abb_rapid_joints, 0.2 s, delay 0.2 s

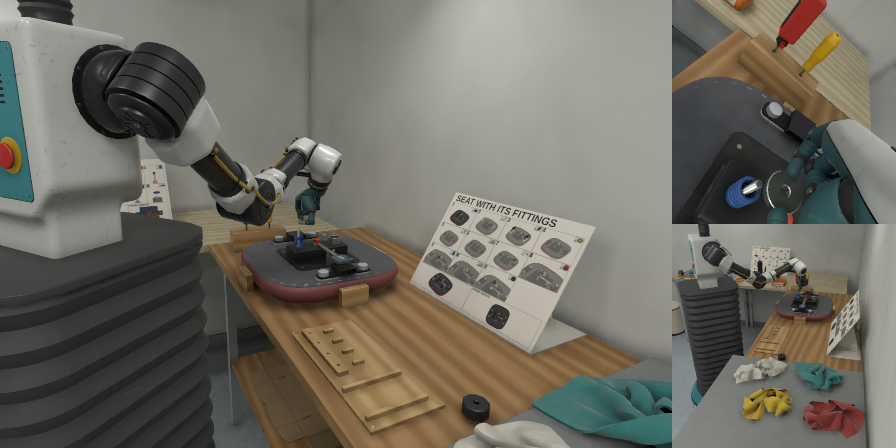R joints 49 -11 62 18 -83 -44, 637 -51 148, 0 0 -100, 61 79 0, 17, tips 18 25 107, 17 69 108, 6 45 63, -10 43 56, -22 42 51. Torso joints 399. Base. Camera -411 -654 473, 87 42 -26, 44 -90 2
MoveAbsJ [48.6,-10.9,61.6,18.4,-83.2,-43.8], vmax, fine, tool0;
g_MoveTo 17.0;
Set_thumb [17.9,25.0,106.5];
Set_index [16.9,69.0,107.9];
Set_middle [6.1,44.9,62.9];
Set_ring [-10.2,43.5,56.0];
Set_little [-21.8,41.8,50.6];
Set_torso [398.7];
Set_base [0.0,0.0,0.0];

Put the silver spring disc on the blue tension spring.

MoveAbsJ [45.8,-12.6,63.4,16.6,-82.3,-43.8], vmax, fine, tool0;
g_MoveTo 2.1;
Set_thumb [18.5,31.8,103.8];
Set_index [17.6,62.8,106.1];
Set_middle [6.1,44.9,62.8];
Set_ring [-10.4,43.7,55.9];
Set_little [-21.4,41.8,50.5];
Set_base [0.1,0.0,0.0];
